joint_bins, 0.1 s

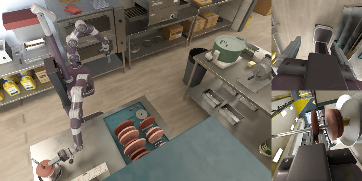R joints 118 82 25 47 56 -72 68, -376 -625 142, -99 -16 -4, 4 0 -100, 16. L joints 0 11 21 110 0 37 0, 395 186 289, 0 0 -100, 0 -100 0, 94. Torso joints 812. Base. Camera 6 -1264 1398, 30 59 -75, 89 -46 0

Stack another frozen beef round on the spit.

128 129 128 127 129 131 128 0 128 128 128 128 128 128 128 255 128 128 128 128
